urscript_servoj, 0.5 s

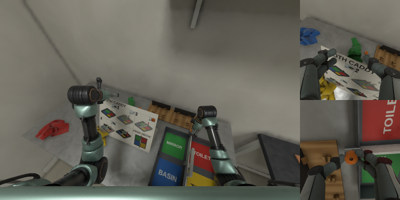R joints 5 14 105 15 -109 -154, 435 -304 877, 0 0 -100, -92 38 0, 20, tips 0 -18 145, 12 18 146, -12 19 146. L joints 16 0 132 0 -104 90, 545 238 1127, 69 0 -72, 0 -100 0, 59, tips 0 39 146, 12 -38 147, -12 -38 147. Torso joints 796. Base. Head 0 49. Camera 132 -1 1555, 66 0 -75, 0 -100 0
servoj([0.0806, 0.2435, 1.8291, 0.2537, -1.8983, -2.6867]) # right
rq_move(215) # right
set_thumb([0.000, -0.018, 0.145]) # right
set_index([0.012, 0.018, 0.146]) # right
set_middle([-0.012, 0.019, 0.146]) # right
servoj([0.2788, 0.0066, 2.3022, 0.0065, -1.8140, 1.5739]) # left
rq_move(135) # left
set_thumb([0.000, 0.039, 0.146]) # left
set_index([0.012, -0.038, 0.147]) # left
set_middle([-0.012, -0.038, 0.147]) # left
set_torso([0.796])
set_base([0.000, 0.000, 0.0000])
set_head([0.0002, 0.8487])

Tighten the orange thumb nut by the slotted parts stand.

servoj([0.0730, 0.2469, 1.8375, 0.2580, -1.8951, -1.6465]) # right
rq_move(245) # right
set_thumb([0.000, -0.008, 0.141]) # right
set_index([0.012, 0.010, 0.143]) # right
set_middle([-0.012, 0.012, 0.144]) # right
servoj([0.2787, 0.0090, 2.3017, 0.0090, -1.8135, 1.5759]) # left
rq_move(134) # left
set_thumb([0.000, 0.038, 0.146]) # left
